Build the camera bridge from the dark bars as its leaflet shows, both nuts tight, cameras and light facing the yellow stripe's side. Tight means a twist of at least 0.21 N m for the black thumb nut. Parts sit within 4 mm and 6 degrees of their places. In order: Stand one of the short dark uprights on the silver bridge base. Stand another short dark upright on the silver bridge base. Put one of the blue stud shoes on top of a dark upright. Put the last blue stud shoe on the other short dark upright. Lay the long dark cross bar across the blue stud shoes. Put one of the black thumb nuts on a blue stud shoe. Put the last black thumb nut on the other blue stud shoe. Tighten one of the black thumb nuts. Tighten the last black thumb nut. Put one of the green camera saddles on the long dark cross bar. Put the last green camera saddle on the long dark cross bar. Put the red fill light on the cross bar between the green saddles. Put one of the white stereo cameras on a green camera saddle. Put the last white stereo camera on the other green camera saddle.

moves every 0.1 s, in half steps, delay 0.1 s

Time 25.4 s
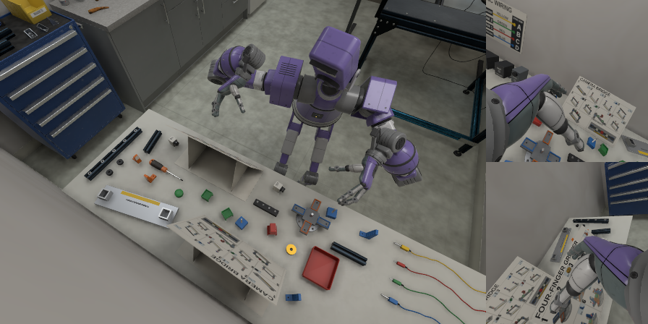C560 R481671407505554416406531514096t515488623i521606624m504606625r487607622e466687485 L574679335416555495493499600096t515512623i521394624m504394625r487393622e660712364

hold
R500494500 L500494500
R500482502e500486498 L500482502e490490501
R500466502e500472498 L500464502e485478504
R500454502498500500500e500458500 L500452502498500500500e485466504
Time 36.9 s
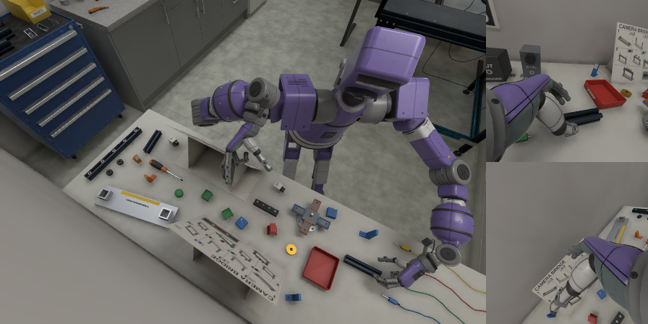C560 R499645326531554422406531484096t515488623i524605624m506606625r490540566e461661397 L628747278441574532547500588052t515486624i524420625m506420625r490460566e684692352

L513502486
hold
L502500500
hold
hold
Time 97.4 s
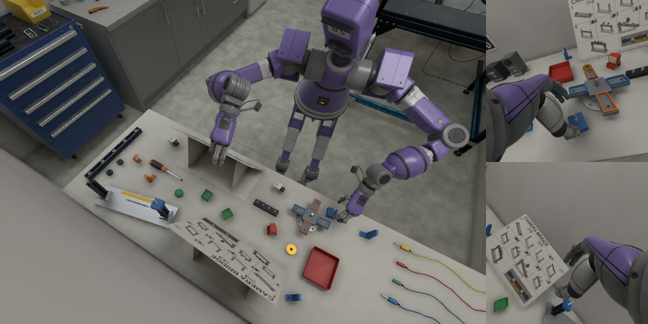C560 R477665353476593473482469407053t515513624i524581625m506581625r490540566e470672444 L599746338471595510533500594062t515492624i523415625m507414625r490460566e688680385

L500500500
hold
Lt500498500i500502500m500503500
L500506500t500494500m500502500
L498514500t500498500
L497526503i500501500m500501500
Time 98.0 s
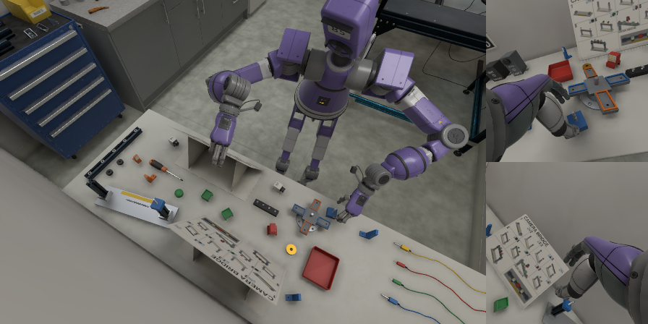C560 R477665353476593473482469407053t515513624i524581625m506581625r490540566e470672444 L599748338471595510533500594057t515488624i523416625m507416625r490460566e688680385

L495536503
L495544503
L494544501
L496538501
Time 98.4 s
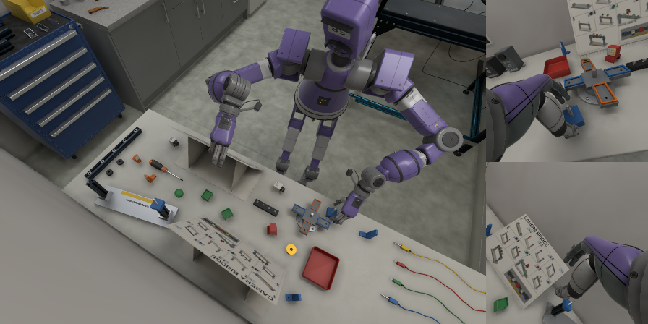C560 R477665353476593473482469407053t515513624i524581625m506581625r490540566e470672444 L598756339471595510533500595057t515489624i523417625m506417625r490460566e685685385

L496528501
L499520502
L500512500
hold
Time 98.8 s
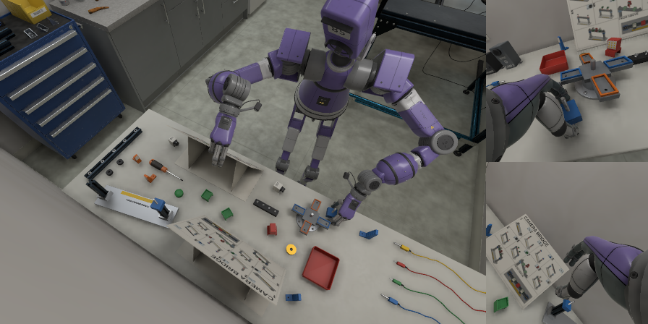C560 R477665353476593473482469407053t515513624i524581625m506581625r490540566e470672444 L597760339471595510533500595057t515489624i523417625m507418625r490460566e684688385

L500502500502502500500
Lt500497500i500503500m500502500
Lt500491500i500508500m500508500
Lt500488500i500512500m500512500
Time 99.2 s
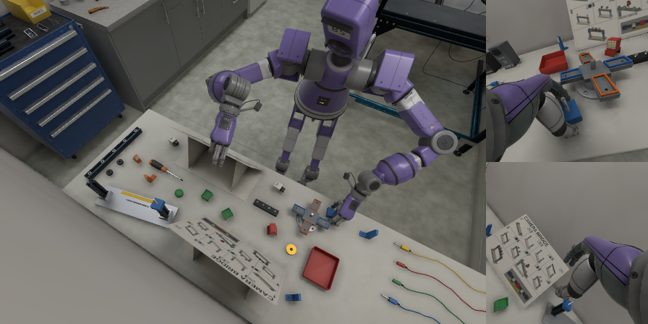C560 R477665353476593473482469407053t515513624i524581625m506581625r490540566e470672444 L597760339471595510533500594051t515486624i523420625m507420625r490460566e684687385

L500502502t500497500i500504500m500505500
Lt501490498i500505499m499504499r500500499
Lt502474493i499511497m499510497r500500497
Lt504461486i498520495m499518494
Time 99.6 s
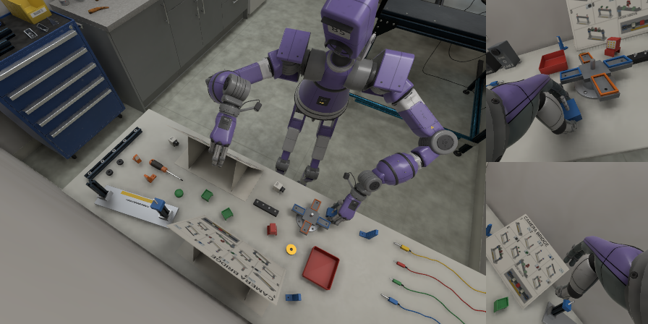C560 R477665353476593473482469407053t515513624i524581625m506581625r490540566e470672444 L597760339471595511533500594036t515478623i524427625m506426624r490460565e684687385

Lt504462485i498521494m499519493r500500497
Lt504464486r500500497
L500496500t503472491i499517496m499515496
L500488500t502476493i499515497m500513497r500500497
L500474500t502478494i499513497m500512497
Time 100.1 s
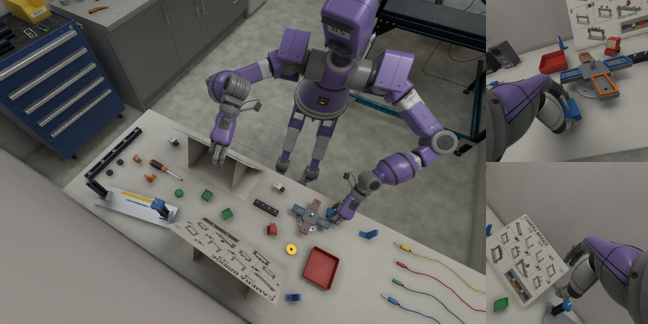C560 R477665353476593473482469407053t515513624i524581625m506581625r490540566e470672444 L597759339471595511533499594035t515477624i524427625m506427625r490460560e684687385

L500464500t502481495i499511498m500510497r500499497
L500462498t501483496i499510498m499509497
L500462498t501484497i499509499m499508498r500499498
L500472500r500499499
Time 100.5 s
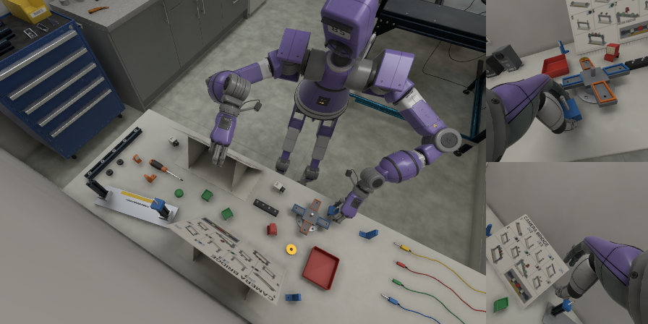C560 R477665353476593473482469407053t515513624i524581625m506581625r490540566e470672444 L597752339471595511533500594036t515478624i524428625m506427625r490459557e686684385

L500482500t502483496i499509498r500499499
Lr500499499
L500498500
hold
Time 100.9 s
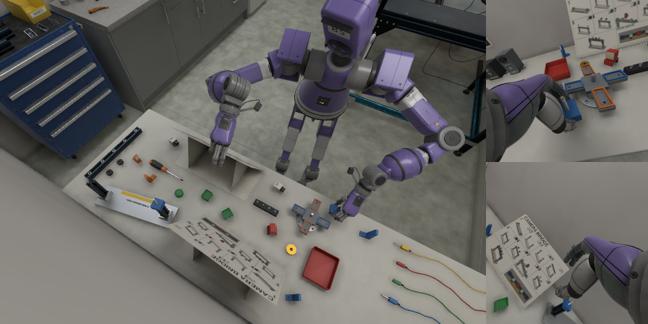C560 R477665353476593473482469407053t515513624i524581625m506581625r490540566e470672444 L597749339471595511533500594036t515478624i524428625m506427625r490457556e687683385

Lt501482495
L498498500
R500500500497496497500 L494490500500498500500t501481495i499510498m500509497e499492494
R498500500496492491500 L485476500t502480495i499511498m500510497
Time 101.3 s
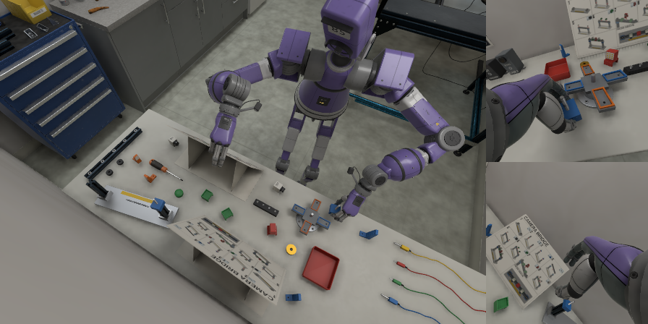C560 R477665353477593472482468407053t515513624i524581625m506581625r490540566e470672445 L597748339471595511533500594035t515478624i524427625m506427625r490457556e686682384

R495500503491484482500 L467458500500498500500t502479495
R495502503487476472500 L449442501500496500500
R490502502485468465500 L428428502500494500500
R490502502486464460500 L418424501500494498500t502478494
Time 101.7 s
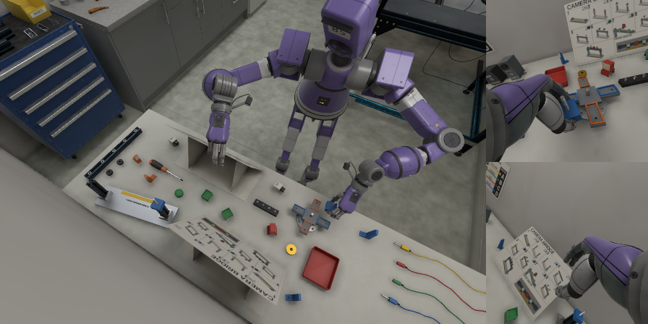C560 R477665353500593463492463407053t515513624i524581625m506581625r490540566e469675452 L586737339470595510530500595035t515478624i524428625m507427625r490457556e680681379

R490500501487464456500 L409424501500494498500t502475493i498513497m499512496e424492447
R489500499488464454500 L407426499500492500500t503473492i498514497m499513496e414486448
R491502498491468459500 L405428500500492500500t503472491i498515496e407484452
R494504500495472466500 L405432500500494498500e402484457
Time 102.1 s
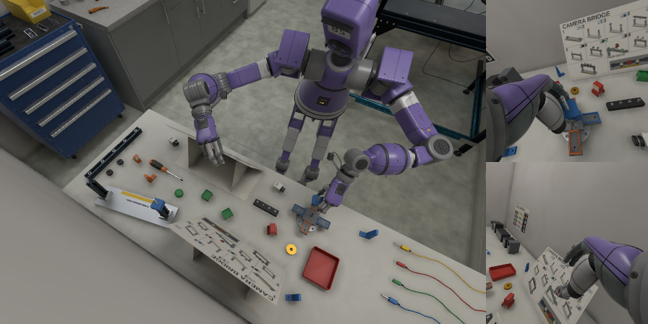C560 R476665353542582461504455411053t515513624i524581625m506581625r490540566e470679452 L564719339471595508524500597035t515478624i523428625m506428625r490457556e663679368

R498504500498480476500 L401436501500494500500t502476493i499513497m500511496e393480461
R500500500500488484500 L397440502500492500500t502479495i499511498m500510497e387476471
R500500500 L395448502500492500500e383474480
R500500500500498498500 L391454501500492500500t502477494i499512497m500511497e380474490
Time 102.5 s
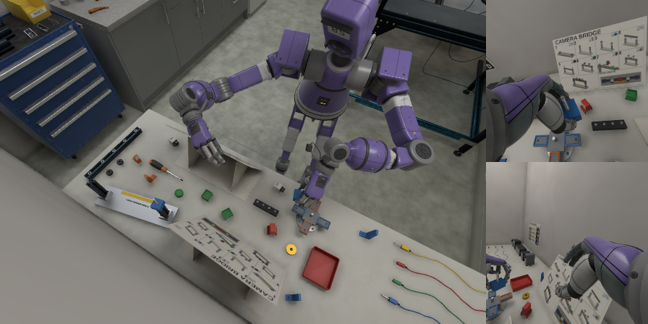C560 R477665353554577464506454411053t515513624i524581625m506581625r490540566e471681448 L541707339471595507519499598035t515478624i523428625m506428625r490457556e638674361

L389466502500490498500e379476502
R500498500 L389470502498490500500t502478494m500510497e379474512
L397480502498492500500i499511498e391478520
L414490502500494500500e407484524
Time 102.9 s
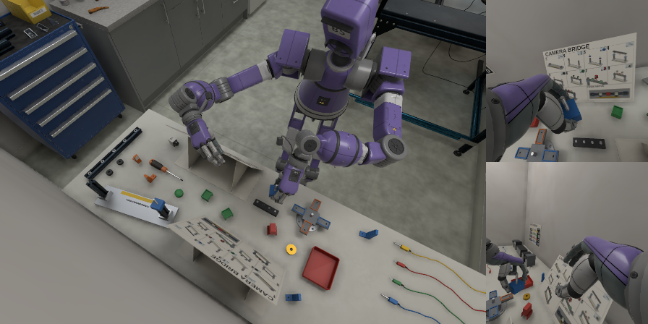C560 R477665353554576464506454411053t515513624i524581625m506581625r490540566e471681447 L520701339471596505513498599035t515478624i523428625m507428625r490457556e612669364

L440494499498496500500
L463498499498496500500
L485502498t502481496i499510498m500509498
L496500499t501485497i499508498m500507498
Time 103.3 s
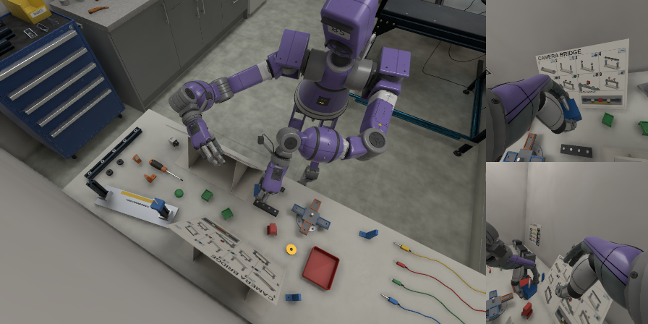C560 R477665353554576464506454411053t515513624i524581625m506581625r490540566e471681447 L511701340472596504510498599035t515478624i523428625m507427625r490457556e602667367

hold
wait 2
Lt502483496
L502500500t502482496
Lm499508498
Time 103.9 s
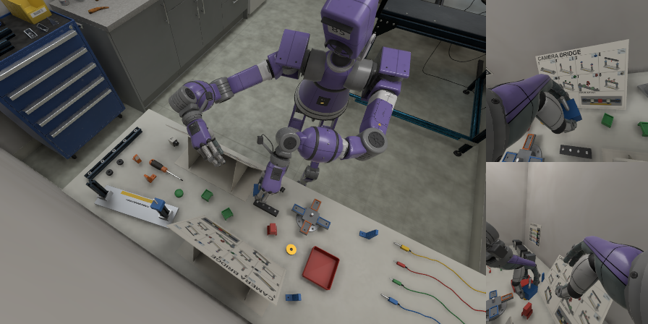C560 R477665353554576464506454411053t515513624i524581625m506581625r490540566e471681447 L511701339471596504510499599036t515478624i523428625m507428625r490457556e603667367

Lt502481495i499509498
hold
hold
Lt501481495i500510498m500509497
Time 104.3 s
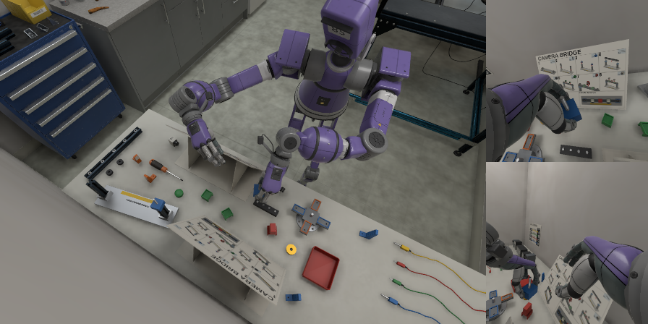C560 R477665353554576464506454411053t515513624i524581625m506581625r490540566e471681447 L511701339471596504510499599035t515478624i523427625m506427625r490457556e603667367

Lt501480495 B500498500
B501495499
B503493498
B504490498
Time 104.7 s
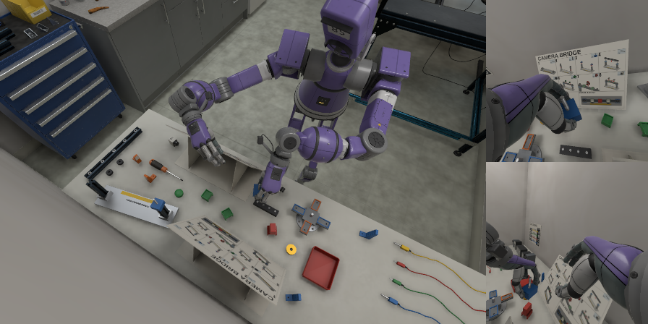C560 R475665354554576464506454411053t515513624i524581625m506581625r490540566e470681448 L509701340471596504510499599035t515478624i524428625m507427625r490457556e601667367

B504487498
B505485497
B505483496
B506480496
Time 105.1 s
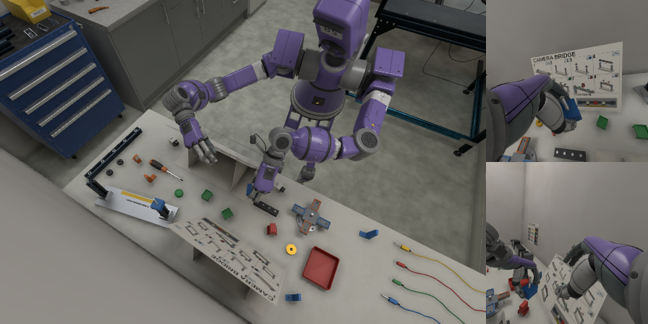C560 R468665354553576464506454411053t515513624i524581625m506581625r490540566e463681449 L503701340471596504511499599035t515478624i524428625m507427625r490457556e593667367

B507478495
Lt502481495 B508476495
B508474494
B509472494
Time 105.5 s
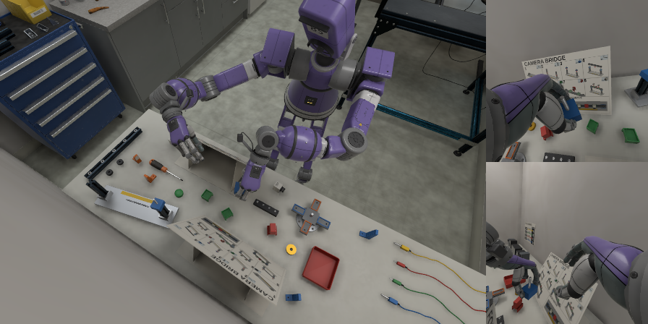C560 R455665357553577463504454411053t515513624i524581625m506581625r490540566e452681451 L489701342471596505513499599035t515478624i524428625m507427625r490457556e581667367

B510470494
B510468494
B510467493
B511467492
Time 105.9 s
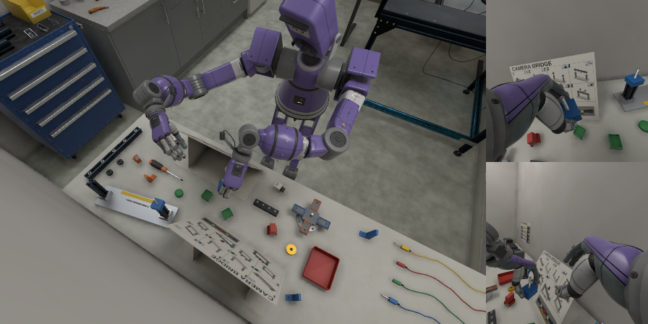C560 R438665360552576462502454411053t515513624i524581625m506581625r490540566e437681454 L472701344472596505515499599035t515478624i524428625m507427625r490457556e564667368

B512465492
B512463492
B512461492
B512461492
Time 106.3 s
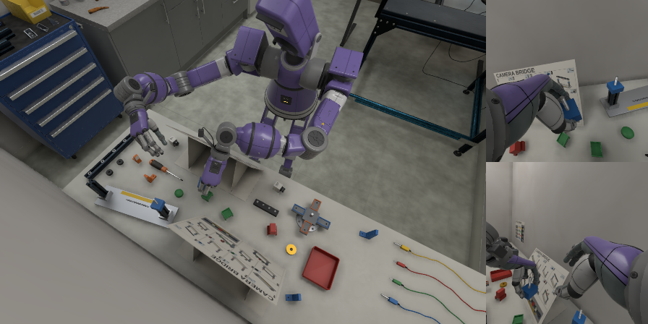C560 R419665364551577461500454411053t515513624i524581625m506581625r490540566e420681458 L452701347472596506517499599035t515478624i524428625m507427625r490457556e545667369

B512461492
B513461492
B513461492
B513460491
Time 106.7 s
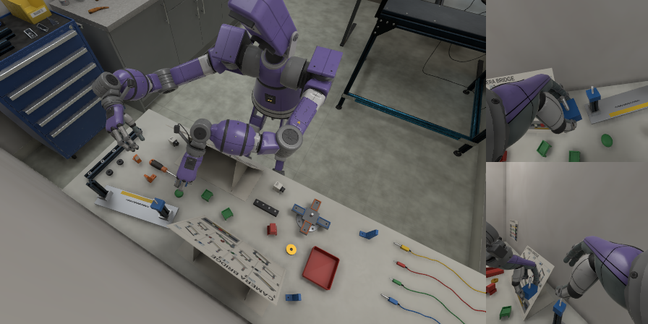C560 R401665368550576460498454411053t515513624i524581625m506581625r490540566e402681463 L434701351472596507519499598035t515478624i524428625m507427625r490457556e525667370

B512460491
B512460492
B513460492
B513460492
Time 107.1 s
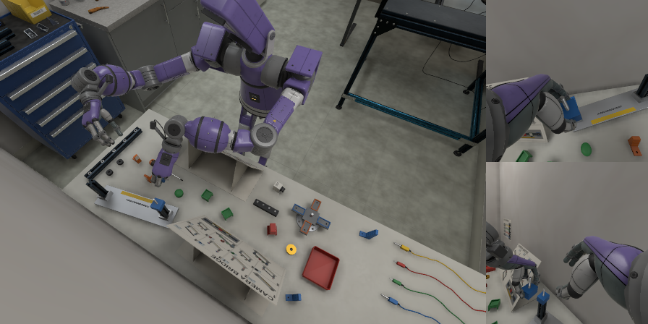C560 R380665373549576458496454411053t515513624i524581625m506581625r490540566e384681468 L413701356472596507522499598035t515478624i524428625m507427625r490457556e504667372

B512461492
B512462492
B512463492
B512464492
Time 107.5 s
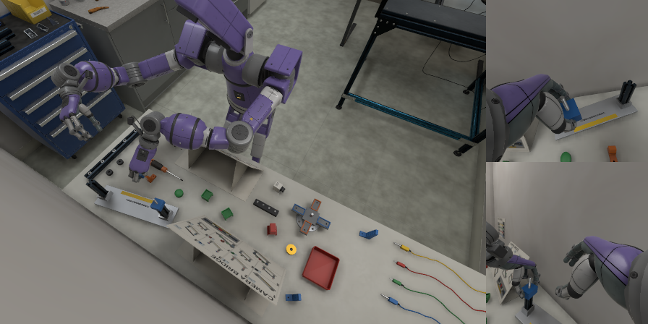C560 R360665379548577457494454411053t515513624i524581625m506581625r490540566e366681474 L392701360472596508524499597035t515478624i524428625m507427625r490457556e484667375

B511466493
B510468493
B510468493
B509471494
